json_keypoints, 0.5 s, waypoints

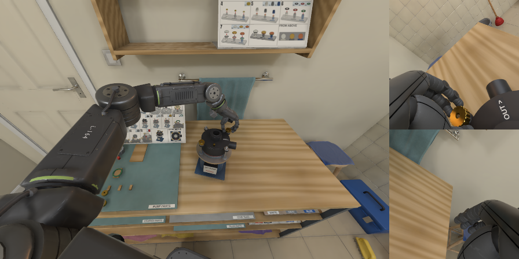R 419 -385 383, 0 0 -100, 100 0 0, 81, tips 13 -10 103, 18 89 104, 3 90 105, -11 90 102, -24 88 86. L 594 16 223, -1 0 -100, -34 94 1, 23, tips 17 -22 105, 21 -59 106, 4 -56 104, -8 -36 47, -18 -35 43. Base. Head 18 42. Camera 133 24 616, 71 23 -67, 31 -95 0
{"right": {"points": [419.1, -385.2, 502.5, 368.6, -385.0, 382.6, 469.2, -384.9, 382.5], "thumb": [12.5, -10.4, 103.3], "index": [17.8, 89.0, 104.3], "middle": [3.3, 89.6, 105.3], "ring": [-10.6, 89.9, 102.2], "little": [-23.7, 87.8, 85.8]}, "left": {"points": [595.0, 15.1, 343.4, 586.6, 35.9, 223.6, 601.3, -4.9, 223.3], "thumb": [17.3, -21.7, 104.6], "index": [21.3, -59.2, 105.6], "middle": [4.0, -56.1, 104.3], "ring": [-8.5, -36.1, 47.1], "little": [-18.3, -35.0, 42.9]}, "base": [0.0, 0.0, 0.000], "head": [0.313, 0.731]}

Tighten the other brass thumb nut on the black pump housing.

{"right": {"points": [419.0, -384.5, 502.5, 368.6, -384.6, 382.5, 469.2, -384.4, 382.5]}, "left": {"points": [590.0, 13.4, 345.0, 578.9, 32.1, 225.0, 602.4, -5.0, 225.1], "thumb": [13.7, -20.7, 104.6], "index": [21.4, -59.4, 105.6], "middle": [4.5, -57.3, 105.3], "ring": [-8.4, -33.8, 52.4], "little": [-18.1, -33.6, 46.3]}, "base": [0.1, 0.2, 0.001]}
